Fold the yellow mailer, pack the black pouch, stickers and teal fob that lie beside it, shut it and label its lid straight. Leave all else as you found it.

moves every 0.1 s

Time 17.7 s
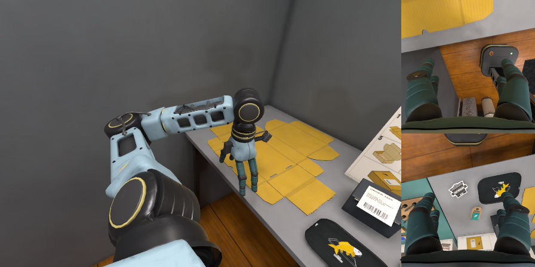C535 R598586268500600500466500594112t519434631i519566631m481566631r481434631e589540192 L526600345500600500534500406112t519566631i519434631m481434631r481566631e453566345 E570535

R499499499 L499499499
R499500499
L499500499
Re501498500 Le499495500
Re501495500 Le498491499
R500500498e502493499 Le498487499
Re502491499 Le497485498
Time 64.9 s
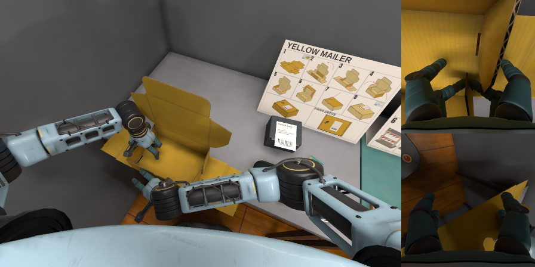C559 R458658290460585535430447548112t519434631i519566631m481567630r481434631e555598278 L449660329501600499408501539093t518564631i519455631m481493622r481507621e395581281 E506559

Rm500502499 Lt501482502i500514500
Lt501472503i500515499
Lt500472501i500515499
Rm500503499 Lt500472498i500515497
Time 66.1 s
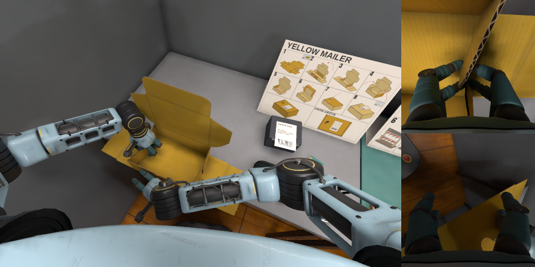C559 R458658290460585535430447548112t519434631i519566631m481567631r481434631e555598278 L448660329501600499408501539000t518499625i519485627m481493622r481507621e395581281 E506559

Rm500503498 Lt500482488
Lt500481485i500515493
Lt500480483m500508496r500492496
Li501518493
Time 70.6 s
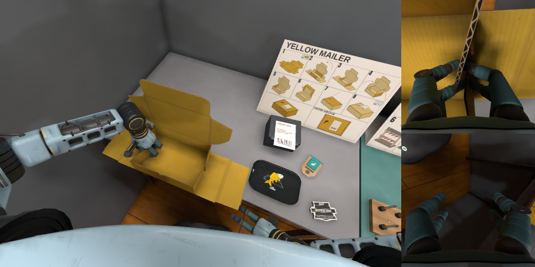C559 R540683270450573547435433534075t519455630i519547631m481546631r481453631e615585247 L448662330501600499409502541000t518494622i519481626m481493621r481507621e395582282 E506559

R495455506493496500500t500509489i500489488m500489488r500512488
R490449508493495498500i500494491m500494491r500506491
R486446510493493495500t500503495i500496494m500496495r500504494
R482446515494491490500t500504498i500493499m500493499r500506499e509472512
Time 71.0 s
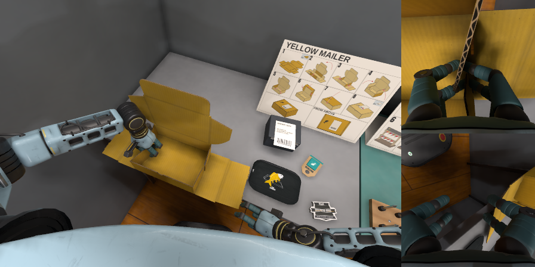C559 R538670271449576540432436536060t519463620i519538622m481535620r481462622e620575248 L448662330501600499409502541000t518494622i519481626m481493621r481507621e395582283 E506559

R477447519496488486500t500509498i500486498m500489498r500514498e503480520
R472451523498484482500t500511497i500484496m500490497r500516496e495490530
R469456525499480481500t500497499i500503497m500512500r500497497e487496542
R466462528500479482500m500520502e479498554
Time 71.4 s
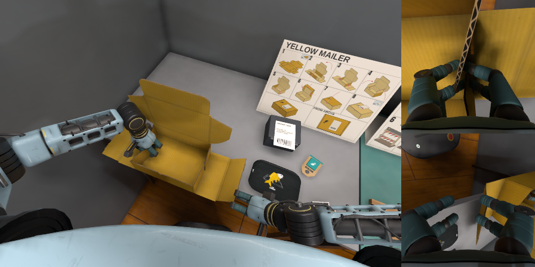C559 R530653278458585531417450525044t519468618i519529619m481523616r481471619e620570254 L448662331501600499409501541000t518494622i519481626m481493621r481507621e395582283 E506559

R464468530500480484500m500524503r500489500
R460474530498485490500m500519501
R459479529495492495500m500514500
R458483526493500502500m500512500
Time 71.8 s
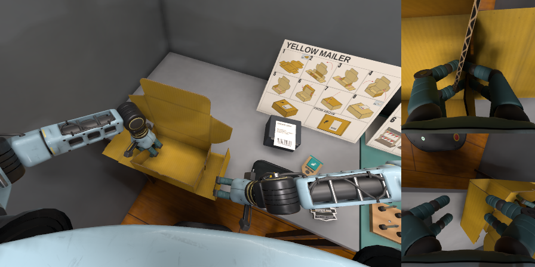C559 R519645287463590523409460513056t519463619i519536619m481537619r481464619e612569271 L448662330501600499409502541000t518493622i519481626m481493621r481507621e395582282 E506559

R458486523493506507500m500511500
R461491520493509510500m500506500
R464496518493509511500m500499499
R469502516494508509500m500497499r500501500 L500512499
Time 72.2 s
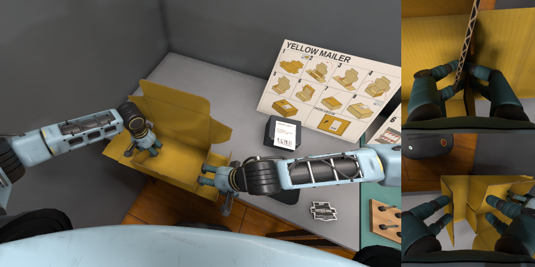C559 R508642292457588520415453524056t519463619i519536619m481539620r481463619e605571279 L448662330501600499409502541000t518493622i519481626m481493621r481507621e395582282 E506559

R473507514495507507500
R479511512496506505500e484510509
R484513509497505503500
R489511507498503502500
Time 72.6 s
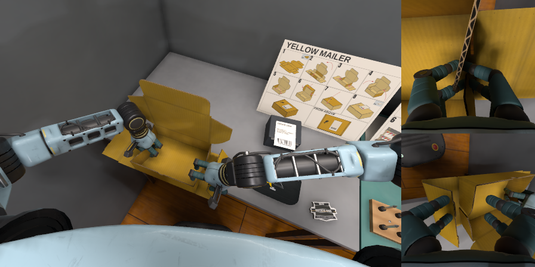C559 R501645296454587519419450531056t519463619i519536619m481537619r481464619e600574282 L448662330501600499409502541000t518493622i519481626m481493621r481507621e395582282 E506559

R494507504
hold
Rt500500501
hold
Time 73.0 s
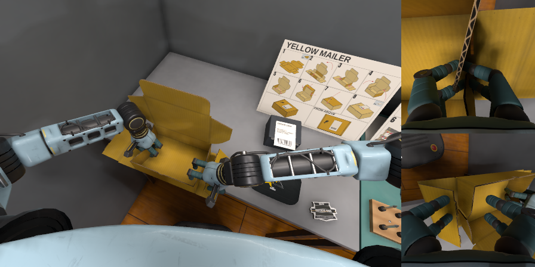C559 R500646296454587519420450532056t519463619i519536619m481537619r481464619e598575283 L448662330501600499409502541000t518493622i519481626m481493621r481507621e395582282 E506559

hold
R507500488502502501500t500491512i500508512m500507511r500492512
R514498473504503501500t500470512i500525512m500523511r500476512
R522498457505505501500t500472510i500527510m500526510r500473510
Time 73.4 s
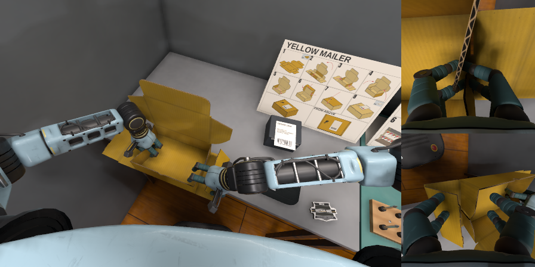C559 R503646292453586521420449532090t519444631i519550629m481550629r481450630e600576280 L449662330502600498409502541000t518493622i519481626m481493621r481507621e395582282 E506559

R527500447507507501500t500484504
R526512442509508501500t500496500i500511501m500511501r500487500
R524526441510509501500t500499499r500494500
R520539444511509502500r500498500e510530447
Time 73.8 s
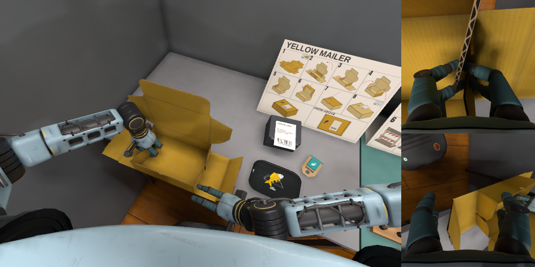C559 R510648277455584531423446534112t519435632i519566631m481566631r481433631e608583267 L448662330501600499409502541000t518493622i519481626m481493621r481507621e395582282 E506559

R518548449511509502500t500499499r500501500e503529452
R516557462510507503500
R514565477509506503500
R513569493508504504500
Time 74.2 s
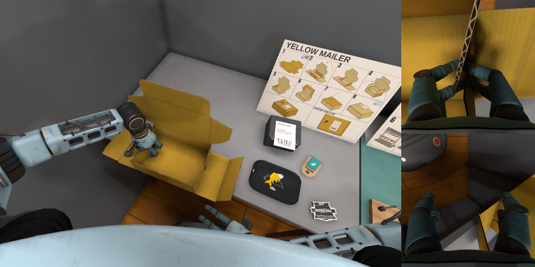C559 R516667264456578545428439534112t519434631i519566631m481566631r481434631e608591253 L448662330501600499409502541000t518493622i519481626m481493621r481507621e395582282 E506559

R513567506506503504500e485520488
R514553524503502506500e491510499
R515534538500501507500e498499509
R514511541498500506500
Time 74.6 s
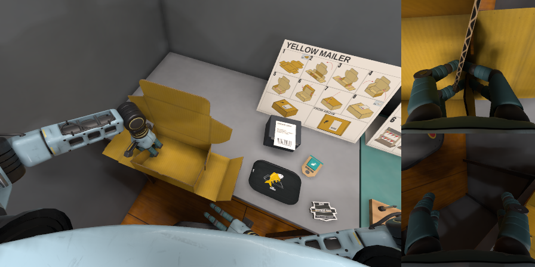C559 R520683271452573549433433533112t519434631i519566631m481566631r481434631e605596251 L448662330501600499409502541000t518493622i519481626m481493621r481507621e395582282 E506559

R511492534496499505500
R506477522495498503500
R501468512494498502500
R497464506494498500500
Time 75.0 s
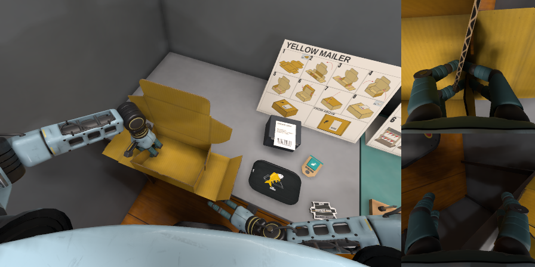C559 R522678277449573545435433535112t519434631i519566631m481565632r481434631e609590254 L448662330501600499409502541000t518493622i519481626m481493621r481507621e395582282 E506559

R494463504493498500500
R491462504493498498500e507479518
R489462505494498497500m500505498e504480522
R486464507495497496500m500507497
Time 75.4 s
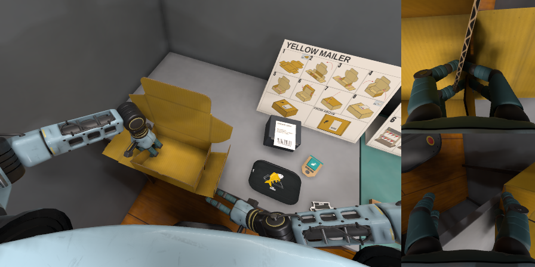C559 R520666278449577539433437539112t519434631i519566631m481562633r481434631e612583259 L448662330501600499409502541000t518493622i519481626m481493621r481507621e395582282 E506559

R485468507496496495500
R488477505m500508496
R493487503498498497500m500509496
Rm500509496
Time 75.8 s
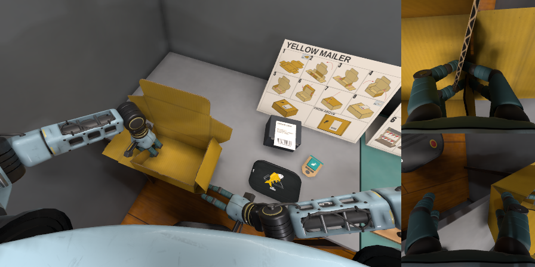C559 R517659279452580535429441539112t519434631i519566631m481563632r481434631e611580265 L448662330501600498409502541000t518493622i519481626m481493621r481507621e395582282 E506559

R498498501m500509496
hold
Rm500509497
Rm500508497
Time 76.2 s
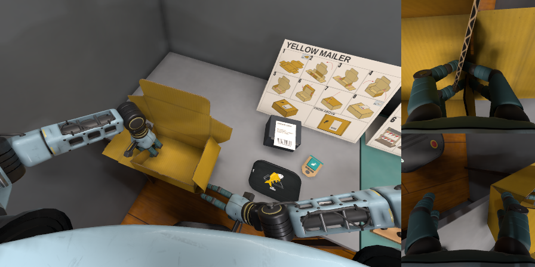C559 R516659279452581534429441539112t519434631i519566631m481566631r481434631e610580266 L448662330501600498409502541000t518493622i519481626m481493621r481507621e395582282 E506559

hold
hold
R499499501t500501500i500499500m500504498r500502501
R498496503500497498500t500512500i500488500m500489500r500513500
R497493504500495496500m500488500
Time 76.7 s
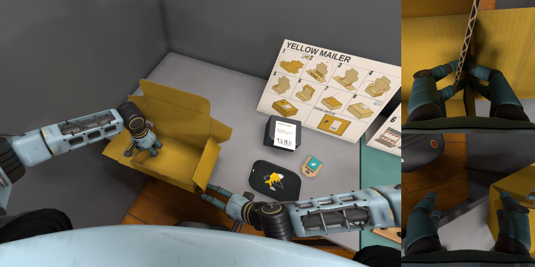C559 R516658280452581534428442538104t519441632i519560632m481561632r481440632e610579266 L448662330501600498409502541000t518493622i519481626m481493621r481507621e395582282 E506559

R494489507500492494500t500510499i500490499m500488500r500511499
R492487510500490493500t500510499i500490499m500490499r500510499
R490486512501488493500t500511499i500490500m500490499r500512498
R490486514501487493500t500512493i500488495m500489492r500512492
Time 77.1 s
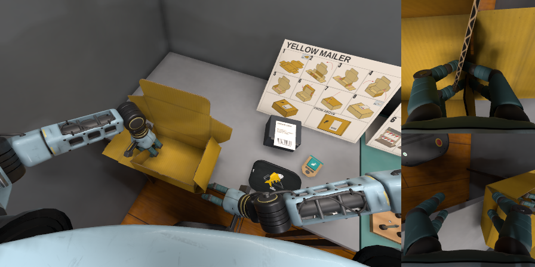C559 R514654282454584529421447530078t519454631i519548631m481544631r481454630e608576272 L448662330501600498409502541000t518493622i519481626m481493621r481507621e395582282 E506559

R491486515501487494500t500511488i500488489m500491489r500512488
R492486516501487495500t500506491i500494493m500497491r500506491
R494487516501488496500t500503494i500495492m500499493r500504494e490476522
R494488517501490497500t500503499i500494499m500497499r500506499
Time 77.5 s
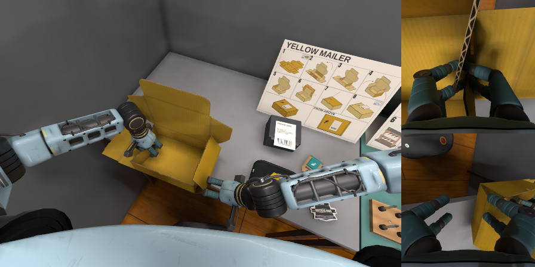C559 R512650286455586525415450518059t519463620i519538622m481535620r481463620e605570279 L448662330501600498409502541000t518493622i519481626m481493621r481507621e395582282 E506559

R494489517500493499500t500508498i500486497m500490498r500513497
R492490516498497500500t500500499i500499497m500503499r500500499
R490491516496501501500i500503496m500507499
R488492515495504502500i500507497m500511499
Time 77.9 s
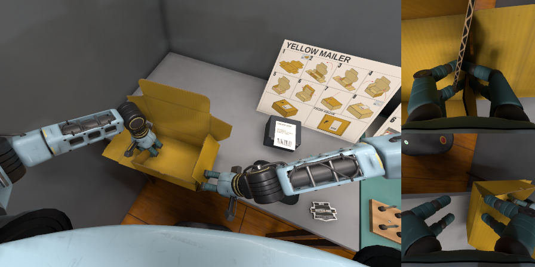C559 R510647291454586521414451516054t519464619i519534619m481533619r481466619e603565284 L448662330501600498409502541000t518493622i519481626m481493621r481507621e395582282 E506559

R486494514494506503500i500506498m500509499
R485497513494507503500
R484499511494507503500m500505500r500499500
R484502510494507502500i500504500
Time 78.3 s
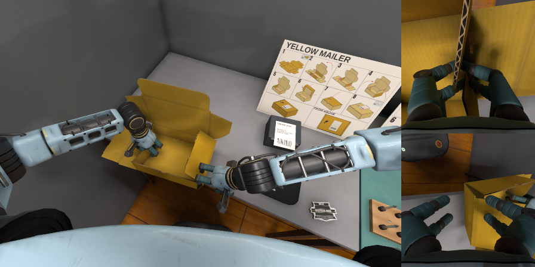C559 R505646294453586519417450524055t519464619i519535618m481536618r481464619e600564286 L449662330502600499409502541000t518493622i519481626m481493621r481507621e395582282 E506559

R485504509495507502500i500505500
R486505508497506501500
R490505507498505501500i500506501
hold
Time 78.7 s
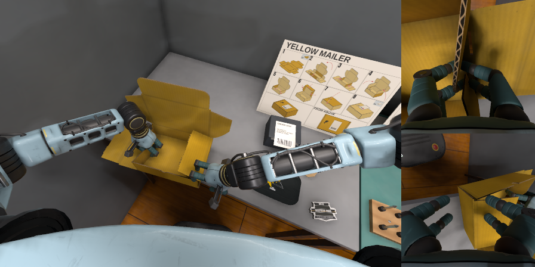C559 R502647296453586518419450530055t519464619i519535618m481537619r481464619e596566288 L449662331502600499409502541000t518493622i519481626m481493621r481507621e395582282 E506559

Rm500505500
hold
Ri500507501
Ri500507502m500505501
